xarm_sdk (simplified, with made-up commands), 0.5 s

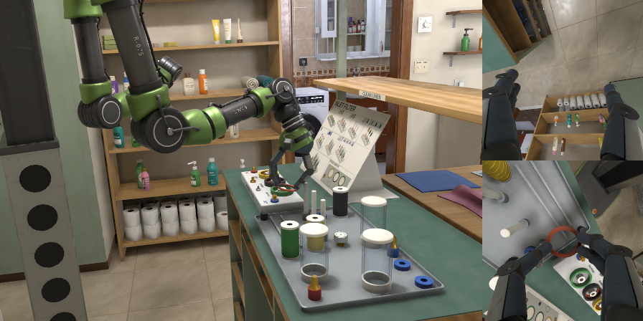R 487 -197 983, -20 6 -98, -69 70 18, 37, tips 0 -25 145, 12 29 147, -12 30 146. L 344 461 1051, 17 10 -98, -78 62 -7, 126, tips 0 75 145, 12 -74 147, -12 -74 147. Base. Camera -96 -1131 1345, 42 87 -26, 90 -44 -5
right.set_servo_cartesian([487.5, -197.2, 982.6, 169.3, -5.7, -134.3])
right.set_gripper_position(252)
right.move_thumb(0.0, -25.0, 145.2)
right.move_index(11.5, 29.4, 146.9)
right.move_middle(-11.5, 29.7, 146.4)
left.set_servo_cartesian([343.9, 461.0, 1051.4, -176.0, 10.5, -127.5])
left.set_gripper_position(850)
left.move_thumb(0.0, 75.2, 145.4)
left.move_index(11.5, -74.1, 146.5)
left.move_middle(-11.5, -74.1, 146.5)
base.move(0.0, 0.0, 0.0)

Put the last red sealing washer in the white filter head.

right.set_servo_cartesian([536.8, -91.1, 964.5, 176.8, -1.9, -134.9])
right.set_gripper_position(152)
right.move_thumb(0.0, -12.0, 140.9)
right.move_index(11.5, 17.6, 143.9)
right.move_middle(-11.5, 20.2, 144.5)
left.set_servo_cartesian([344.5, 461.5, 1051.0, -176.0, 10.5, -127.5])
